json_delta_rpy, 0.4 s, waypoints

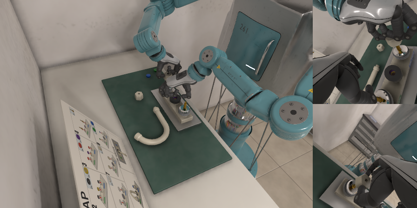R 378 -136 922, 0 0 -100, -100 5 0, 18, tips 18 23 107, 17 68 108, 7 45 63. L 412 -16 915, -1 0 -100, -88 48 1, 29, tips 16 -16 107, 16 -77 108, 6 -44 74. Base. Camera 754 497 1480, -33 -64 -70, -90 43 3

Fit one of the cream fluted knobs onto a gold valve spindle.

{"right": {"position": {"x": 0.2, "y": 0.0, "z": 0.4}, "grip": 0.03, "thumb": {"thumb_x": -0.1, "thumb_y": 4.8, "thumb_z": -1.9}, "index": {"index_x": 0.8, "index_y": -6.3, "index_z": -2.1}, "middle": {"middle_x": 0.0, "middle_y": 0.1, "middle_z": 0.0}}, "left": {"position": {"x": 35.1, "y": -32.5, "z": -13.8}, "rotation": {"roll": -0.2, "pitch": -0.3, "yaw": -16.2}, "thumb": {"thumb_x": 0.2, "thumb_y": 0.2, "thumb_z": -0.1}, "index": {"index_x": 0.1, "index_y": 0.2, "index_z": 0.0}, "middle": {"middle_x": 0.0, "middle_y": -0.1, "middle_z": 0.2}}, "base": {"forward": -0.6, "left": 0.0, "turn_left": 0.0}}
